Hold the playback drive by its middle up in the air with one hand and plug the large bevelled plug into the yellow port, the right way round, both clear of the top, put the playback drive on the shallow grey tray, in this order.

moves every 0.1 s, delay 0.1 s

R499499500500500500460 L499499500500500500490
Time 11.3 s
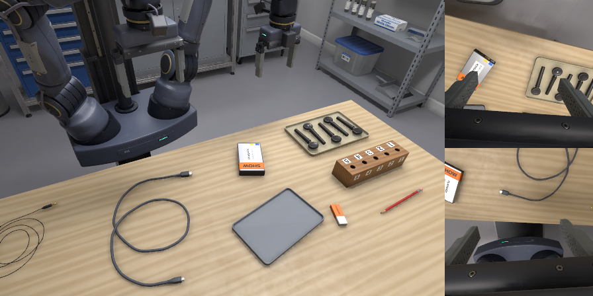C542 R466579387500600500416500445110e396543413 L541599448500600500584500555110e491541509

R499504501499497499460 L497504496502502500500
R501512502499493497460 L494512489504505501500
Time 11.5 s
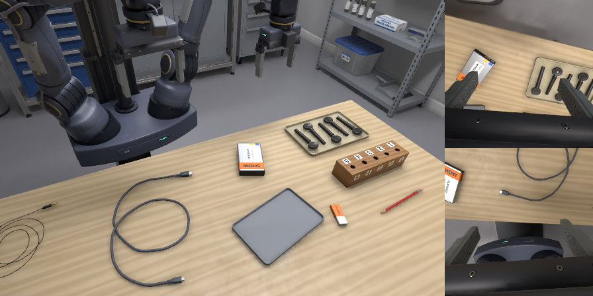C542 R466579387500600500416500445110e396543413 L541599448500600500584500554110e491541509

R502520503498489495500 L490521482507508502500
R503527503498486494460 L488528476509510503500
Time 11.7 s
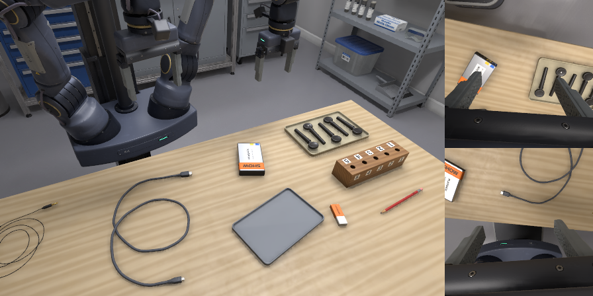C542 R466583387503600499420502440088e394543413 L539603445499600504586499550100e493541507

R504529503497484493460 L487531473511511503500
R504530504497483492500 L486532472511512503500
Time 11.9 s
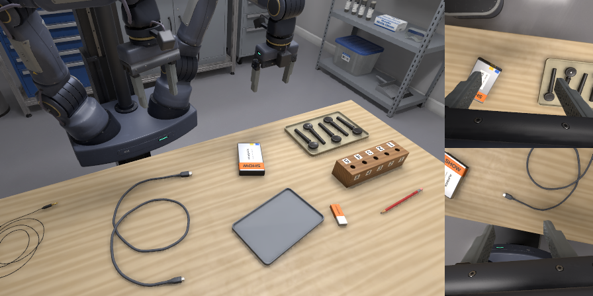C542 R468591388509600497430504429052e389542414 L536611438497599515591497541100e498544496

R504528504497483493500 L486530473510512504500
R504529505497483493500 L487531473511512504500
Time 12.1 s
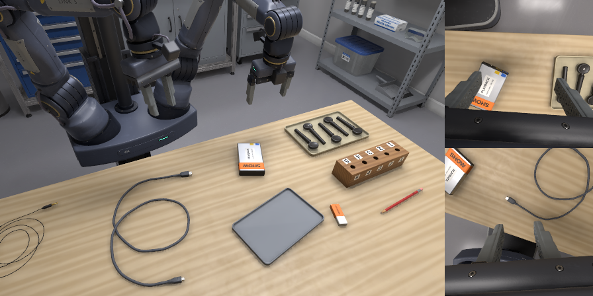C542 R469597389515599496440506420040e385542413 L533618432496597523595497532100e502546488

R504528504498483493500 L488530474511512503500
R504528504498483493500 L487531473511512503500
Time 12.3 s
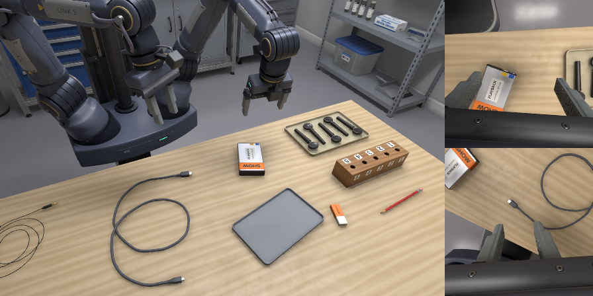C542 R470602389519598496448507415040e384542413 L531623428496595529597497526100e503548483

R504527504497484493500 L488530473510511503500
R504527506497484492500 L488531473510512503500
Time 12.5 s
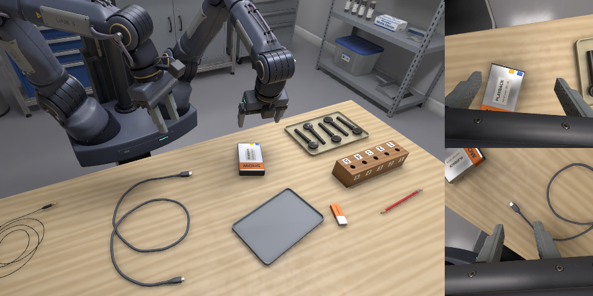C542 R471608390524597497460508409040e382542413 L529630422496593538598497517100e505552473

R503524505498485493500 L489527477509511503500
R502518503498488495500 L491521481507508502500
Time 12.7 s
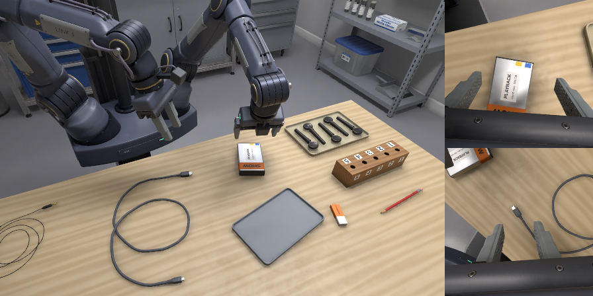C542 R472614391530595498471507405040e381542412 L526637416498589545600499508100e507558463

R501511503498493497500 L495512489504505501500
L497505496
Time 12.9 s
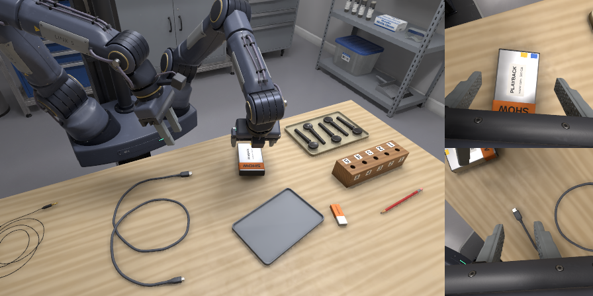C542 R473618391533594500480506402040e380542411 L524641412499587550600500502100e506564454

hold
hold
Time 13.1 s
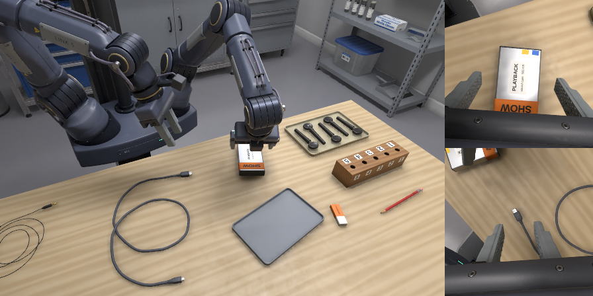C542 R473618392533594499480506402040e380542411 L524642411500587550600500501100e506564454

L500499501
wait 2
L500498502
hold
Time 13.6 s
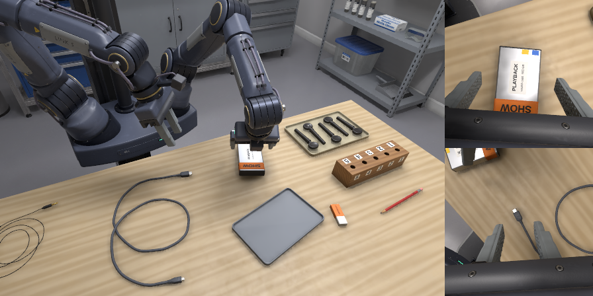C542 R473618391533594499480506402040e380542411 L524641411499587550600500502100e506564454

hold
hold
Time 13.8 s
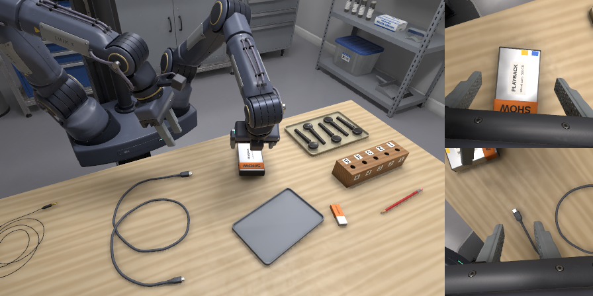C542 R473618392533594499480506402040e380542411 L525641412499587550600500502100e506564454

L499508500
L499518500
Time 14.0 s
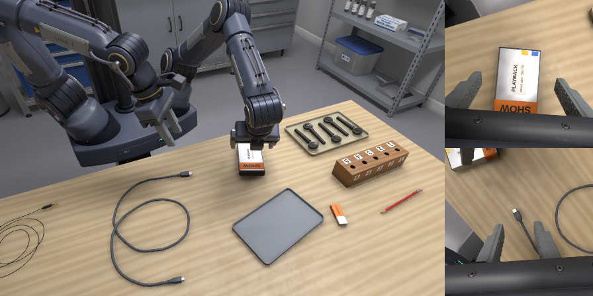C542 R473618392533594499480506402040e380542411 L524643412499587550600500502100e507564454

L499524501
L500524501
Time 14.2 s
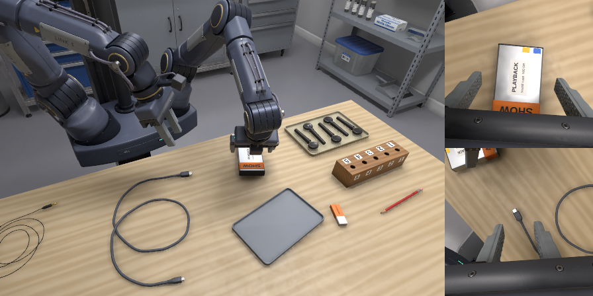C542 R473618391533594499480506402040e380542411 L524646412499587550600500502100e507565453

L500520501
L499513501
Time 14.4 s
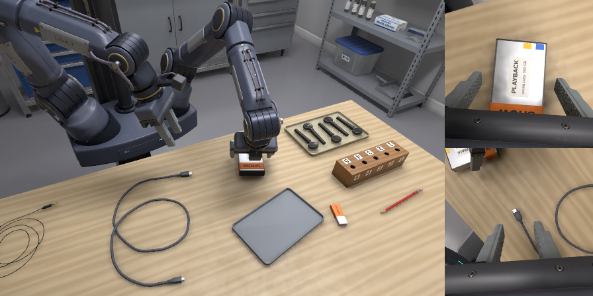C542 R473618391533594499480506402040e380542411 L525653412499587550600500502100e508568451

L499505501500500500500
hold
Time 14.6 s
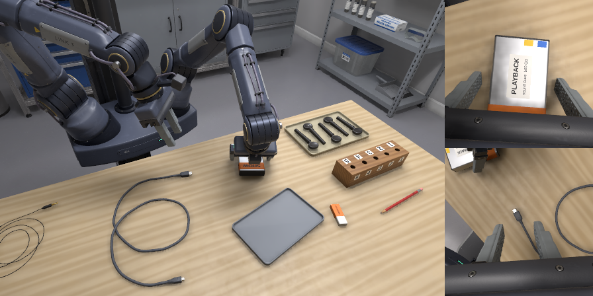C542 R473618391533594499480506402040e380542411 L524654412499587550600500502100e508568451

L500500500
L499500500500500500460
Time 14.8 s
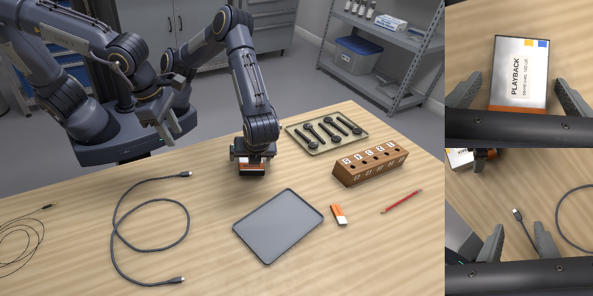C542 R473618392533594499480506402040e380542411 L524654412499587550600500502100e508568451

L499499500500500500460
L499499501500500500460
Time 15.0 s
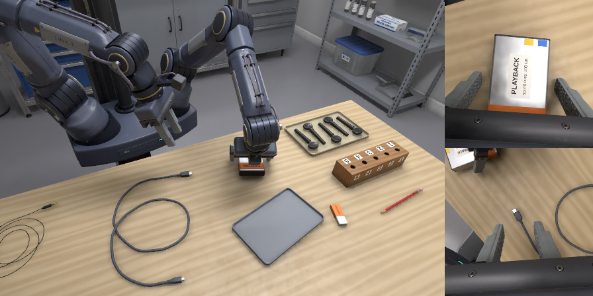C542 R473618391533594499480506402040e380542411 L524654412499586550600500502100e508568451

L500499501500500500460
L500499501500500500460
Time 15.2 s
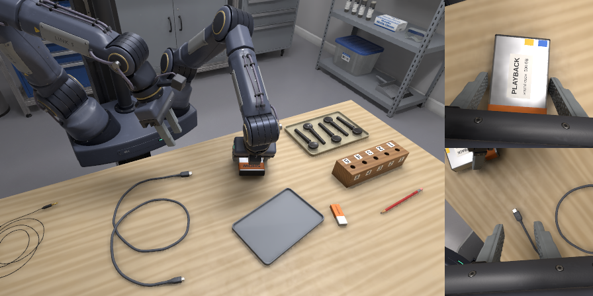C542 R473618391533594499480506402040e380542411 L524654412499586550600500502075e508568451

L499499500500500500490
L499499500500500500490
L499499501500500500490
hold
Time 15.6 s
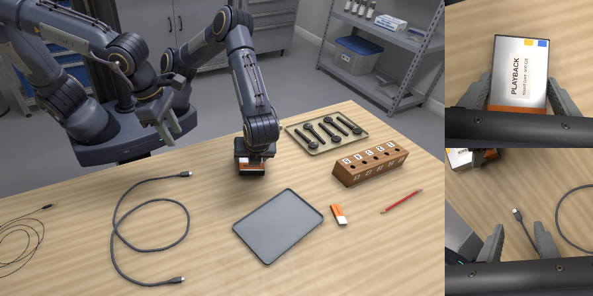C542 R473618391533594499480506402040e380542411 L524654412499586550600500501074e508568451

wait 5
R499502501500498499500 L500486500
R500506502500496498500 L499473500500499500500
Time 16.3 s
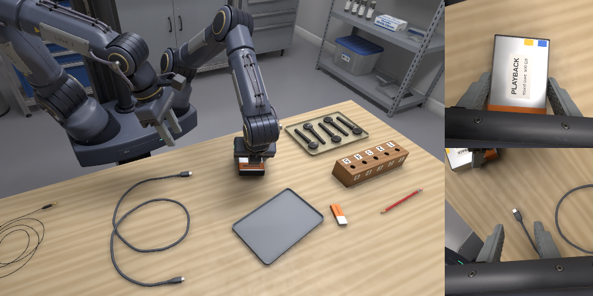C542 R473618391533594499480506402040e380542411 L524654412499586550600500501074e508568451

R501509503499494498500 L495473499499492500500
R502511503499493497500 L492481498500485500500
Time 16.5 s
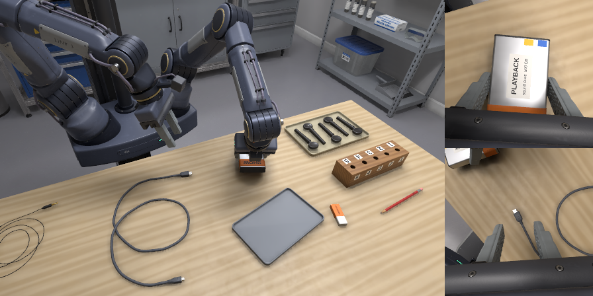C542 R473620392534594500483507402040e379543410 L524649412499587550600500502074e508566452

R501512503499493497500 L492488496500482500500
R501512502499493497500 L491492496500481500500
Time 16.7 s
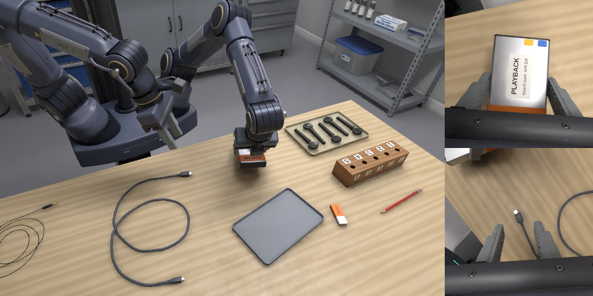C542 R473622392536593501488506401040e380543410 L523645411494587549599500513074e507566453

R502512503499492497500 L491494497500481500500
R501512503499493497500 L492495497500482500500
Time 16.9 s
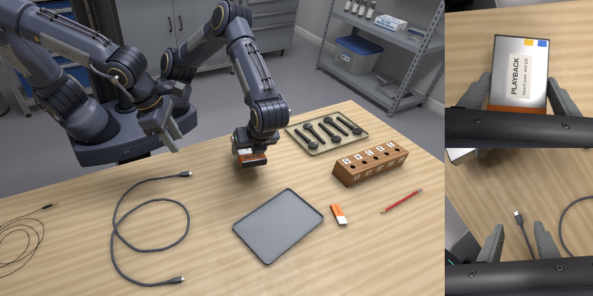C542 R474625392538593502493505400040e380543409 L521643410487587548596500527074e507566453

R501512503498493497500 L492495496500482500500
R501512503498493497500 L492495496500481500500
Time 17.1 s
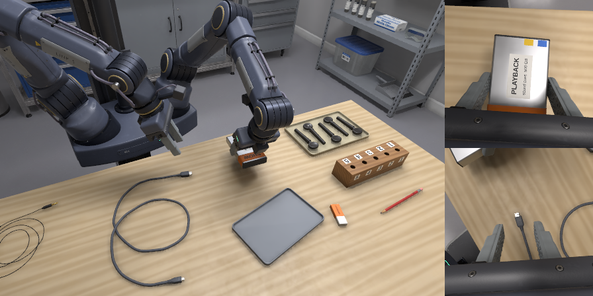C542 R474628393540592504500504400040e380544407 L519642409479587545590500543074e508566453

R502512503499493497500 L492496497500481500500
R501513503499493497500 L492496497500481500500
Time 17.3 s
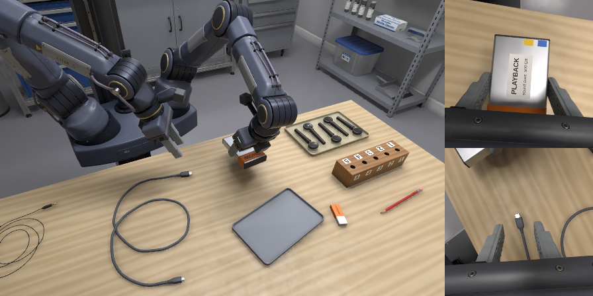C542 R475630393541591505504503400040e380545406 L518642408474587543585500552074e508566453

R501513503499492496500 L492496496500482500500
R501512503499492496500 L492496495500482500500
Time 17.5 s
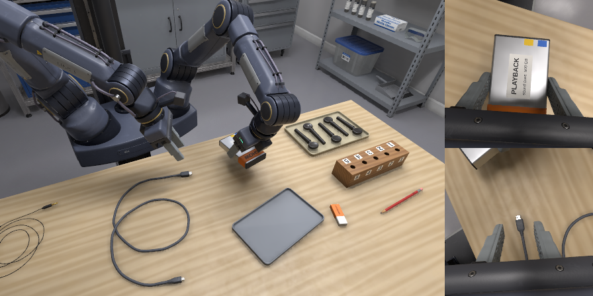C542 R475634394544590507511502401040e381546404 L516641407467587538575500566074e508565455

R501510502499494497500 L493496495500481501500
R501508502499496498500 L493496496500481501500
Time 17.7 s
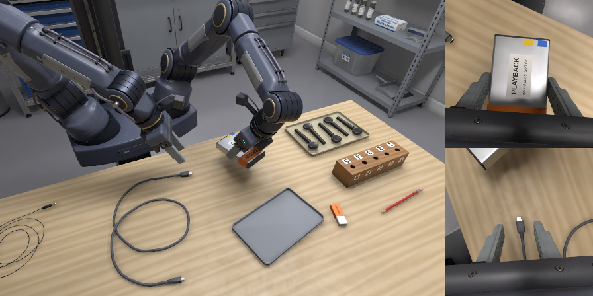C542 R475637394545589509517501401040e381547402 L514641406462587533565500576074e509564456

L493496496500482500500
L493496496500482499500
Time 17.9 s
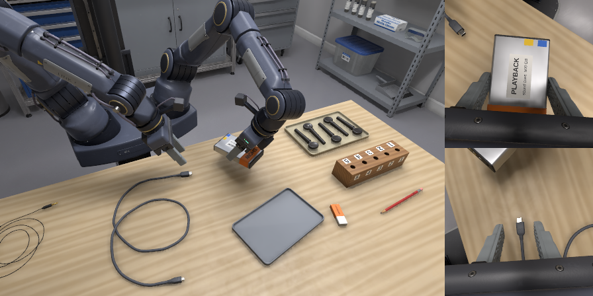C542 R476638395546588509519500402040e381547401 L513640405458586529557500582074e509563457

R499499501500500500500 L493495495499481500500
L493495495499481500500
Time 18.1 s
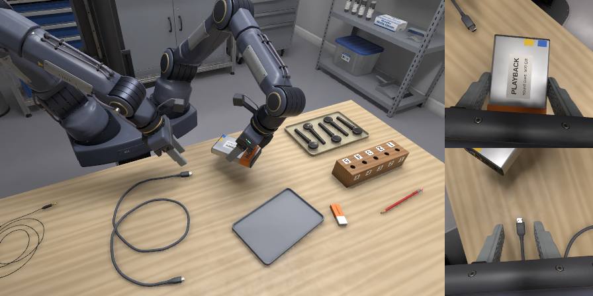C542 R476638395546588509519500402040e382547401 L512640404456587523545500589074e508562459

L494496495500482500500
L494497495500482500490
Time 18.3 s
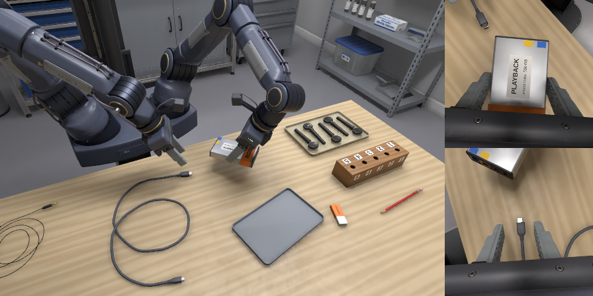C542 R476638395546588509520500402040e382547401 L510639403453587515532500595067e508560461

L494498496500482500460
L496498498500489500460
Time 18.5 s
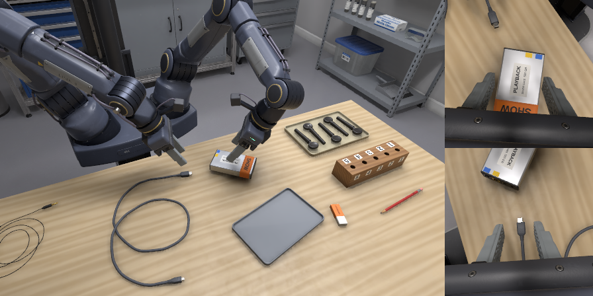C542 R476638395546588509520500402040e382547401 L509638402451587509519500598065e507558463

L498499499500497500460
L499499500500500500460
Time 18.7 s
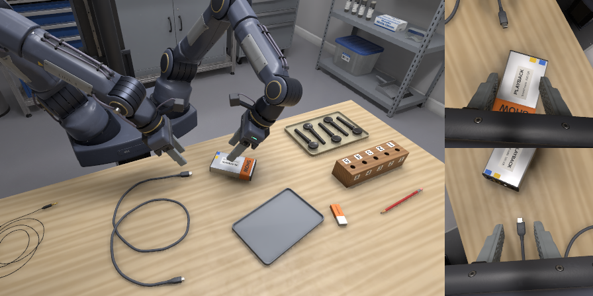C542 R476638395546588509520500402040e382548401 L508638401450587505509500600049e507557464

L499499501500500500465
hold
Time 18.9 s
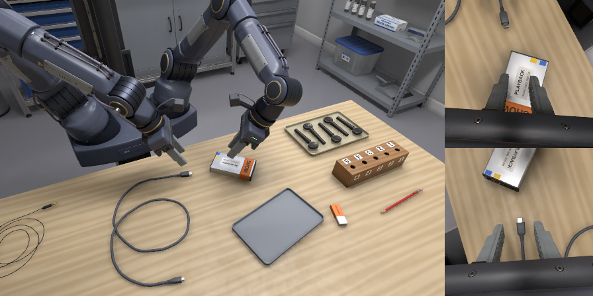C542 R476638395546588509520500402040e382548401 L508638401450587505509500600020e507557464

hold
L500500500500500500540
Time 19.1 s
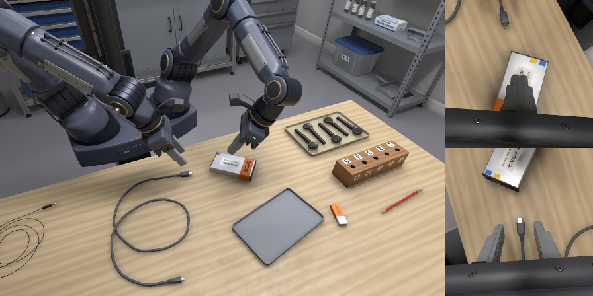C542 R476638395546588509520500402040e382548401 L508638401450587505509500600000e507557464

L499500500500500500540
L499499501500500500540
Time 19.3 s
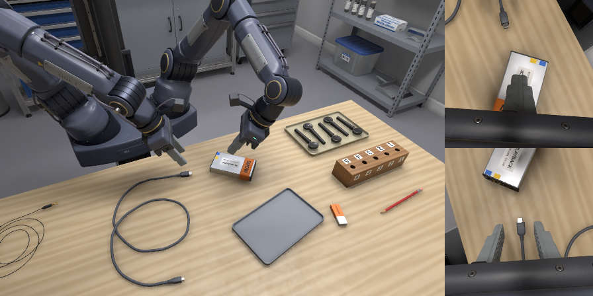C542 R476638395546588509520500402040e382547401 L508638401450587505509500600000e507557464

L499499501500500500540
L500499501500500500540
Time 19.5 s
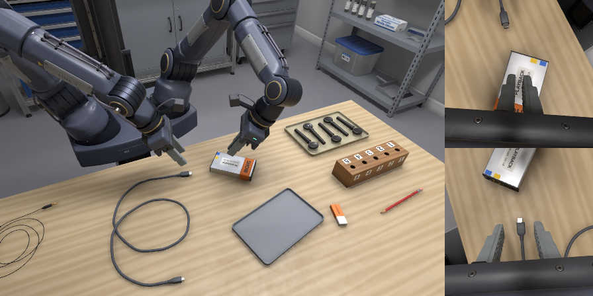C542 R476638395546588509520500402040e382547401 L508638401450587505509500600023e507557464

L500499500500500500540
L499499500500500500540
